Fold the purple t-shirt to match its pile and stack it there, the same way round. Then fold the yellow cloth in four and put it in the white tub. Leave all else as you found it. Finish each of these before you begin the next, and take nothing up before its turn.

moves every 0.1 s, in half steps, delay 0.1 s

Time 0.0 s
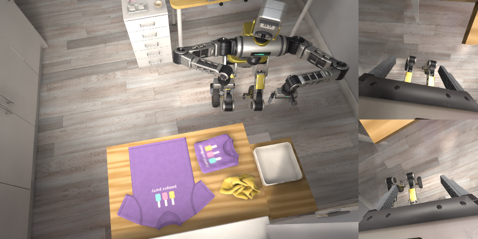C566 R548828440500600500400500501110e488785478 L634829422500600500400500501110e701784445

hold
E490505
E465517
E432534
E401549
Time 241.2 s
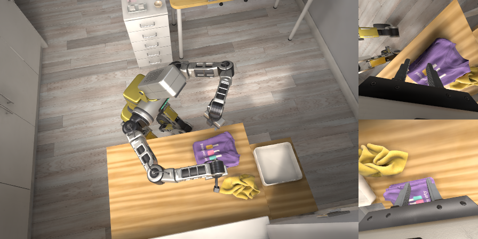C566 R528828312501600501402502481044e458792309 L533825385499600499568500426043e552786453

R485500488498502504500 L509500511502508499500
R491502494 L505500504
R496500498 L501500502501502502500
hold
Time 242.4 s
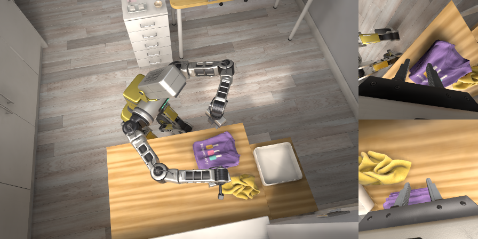C566 R537839303500600500404500473041e465795313 L534825387499600500565500424043e552786455

R533560481497490499500
R528562484499490498500
R523566487500492500500
R518566491500494500500
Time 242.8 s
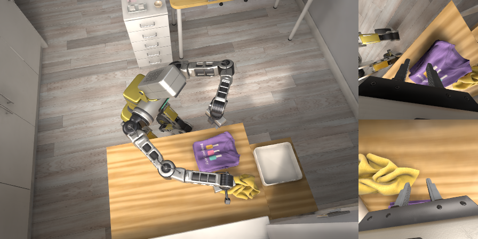C566 R542853300500600500406500467041e472801318 L534825387499600500565500424043e552786455

R513554494499496498500
R508536497499498498500
R504518499
hold
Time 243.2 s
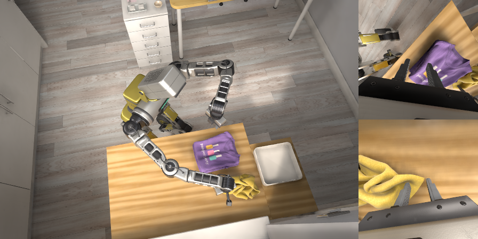C566 R544860300500600500406500466041e474806320 L534825387499600500565500424043e552786455

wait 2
R500500500
R500504500
R500506500
R499506498
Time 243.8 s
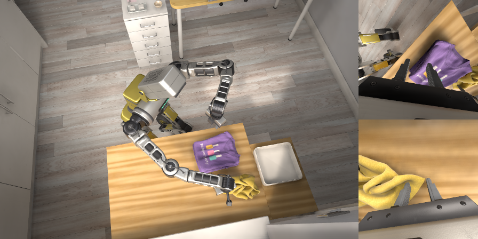C566 R544861300500600500406500466041e474806320 L534825387499600500565500424043e552786455

R500506500
R500508500
R500508500
R500508500500500500497
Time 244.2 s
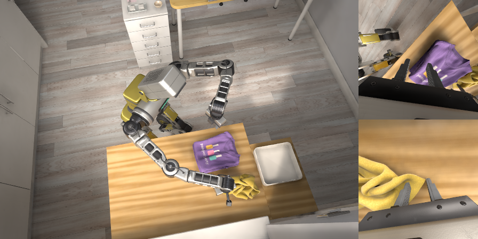C566 R544862300501600500406500466041e474807320 L534825387499600500565500424043e552786455

R498508501500500500490
R498508501
hold
R497510499
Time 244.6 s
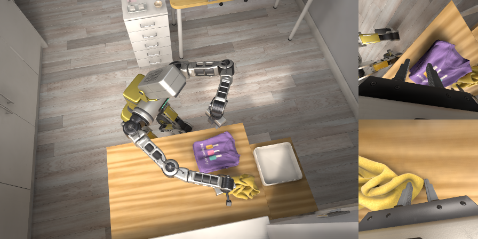C566 R544862300501600500406501466031e474807320 L534825387499600500565500424043e552786455

R497510499501500502494
hold
hold
hold
R497508499499500503492
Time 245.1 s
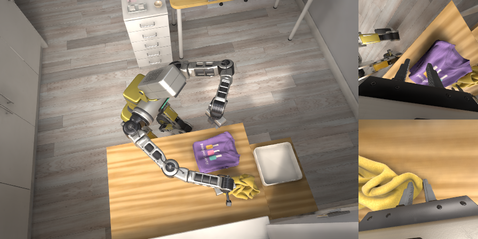C566 R544862300501600500406501466025e474807320 L534825387499600500565500424043e552786455

hold
R497510499
hold
R497510499499500503493
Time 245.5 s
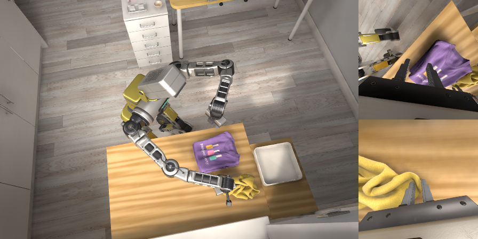C566 R544862300501600500406501466018e474807320 L534825387499600500565500424043e552786455

hold
hold
hold
R496510498501500502494
R496510498501500502494
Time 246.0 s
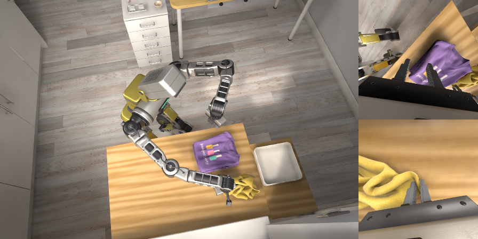C566 R544862300501600500406501466005e474807320 L534825387499600500565500424043e552786455

hold
hold
hold
R497510499499500503490
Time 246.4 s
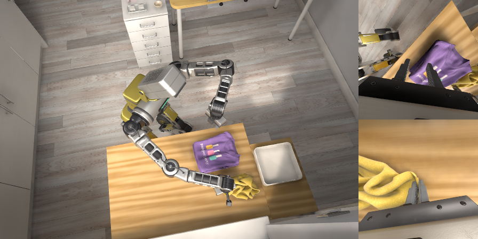C566 R544862300501600500406501465005e474807320 L534825387499600500565500424043e552786455

hold
hold
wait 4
R499496498500500500500
R496490498
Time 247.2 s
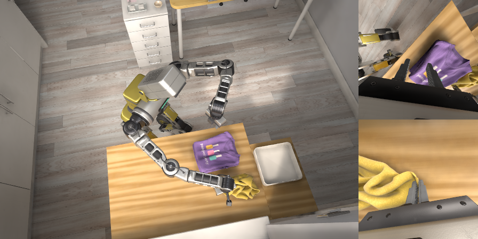C566 R544862300501600500406501465004e474806320 L534825387499600500565500424043e552786455

R496476498500502500500
R497462499499504498500
R497450499496504498500
R496442498498504497500
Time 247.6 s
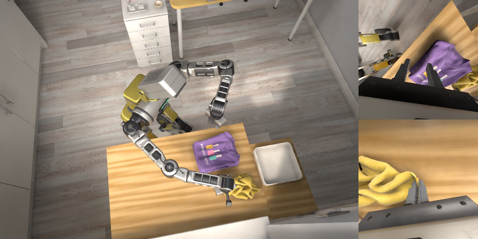C566 R543856299502600499406501467004e472803318 L534825387499600500565500424043e552786455

R494432499498510494500
R493426500496516491500
R491424501495520489500
R490424499495520489500
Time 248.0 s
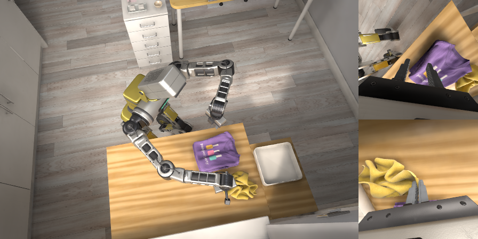C566 R542841299507600496403506476004e467796314 L534825387499600500565500424043e552786455

R490424499495520489500
R490422499497522488500
R491422501497522488500
R490424499496520486500
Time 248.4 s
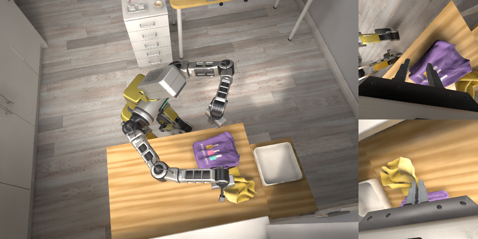C566 R540824299515598491401514491004e462788312 L534825387499600500565500424043e552786455

R491424501496520486500
R491424501497520485500
R491424501498518482500
R491424501498518482500
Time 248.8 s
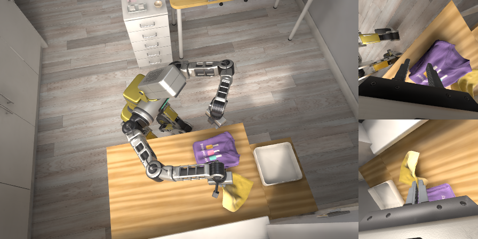C566 R538805299526595485404527506004e457782311 L534825387499600500565500424043e552786455

R491422501496520483500
R491424504496520483500
R489424502496518483500
R491424501498518482500
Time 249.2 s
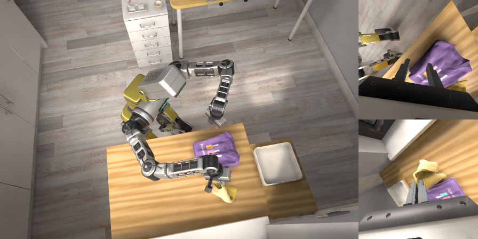C566 R535788300535591478410539519004e454775313 L534825387499600500565500424043e552786455

R492422503499518484500
R491424504499516484500
R491424504500514481500
R491424501500514481500
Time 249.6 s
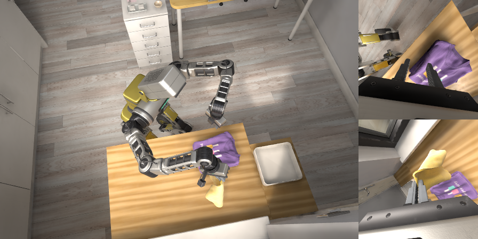C566 R533771300544586473419550529004e452768315 L534825387499600500565500424043e552786455

R492428503499514484500
R493434504500512486500
R492440503500512486500
R494448502500510488500
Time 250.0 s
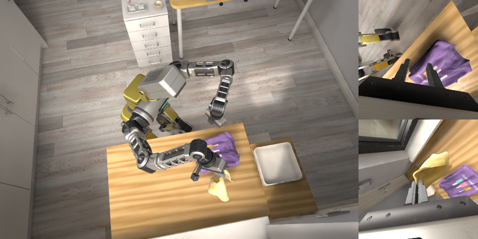C566 R531756301550581469428559537004e452762320 L534825387499600500565500424043e552786455

R495456503498508489500
R497464502499508491500
R497472502500506493500
R498480501501504494500
